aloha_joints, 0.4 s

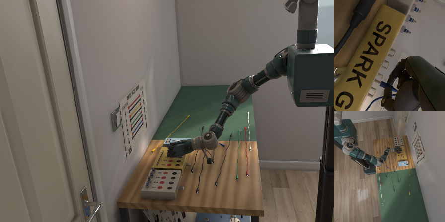R joints 53 23 -100 74 -33 -57 36, 666 -70 73, 78 -56 -28, 57 82 -3, 0, tips 19 35 107, 19 55 108, 6 44 65, -10 42 57, -21 41 52. Torso joints 875. Base. Camera 318 1413 851, 21 -91 -34, -98 -20 -8
[0.925, 0.398, -1.746, 1.285, -0.574, -0.992, 0.636, 0.00, 0.019, 0.035, 0.107, 0.019, 0.055, 0.108, 0.006, 0.044, 0.065, -0.010, 0.042, 0.057, -0.021, 0.041, 0.052, 0.875, 0.000, 0.000, 0.000]

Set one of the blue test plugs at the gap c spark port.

[0.919, 0.393, -1.745, 1.270, -0.582, -0.986, 0.645, 0.01, 0.019, 0.038, 0.105, 0.020, 0.051, 0.106, 0.006, 0.044, 0.065, -0.010, 0.042, 0.057, -0.021, 0.041, 0.052, 0.875, 0.000, 0.000, 0.000]
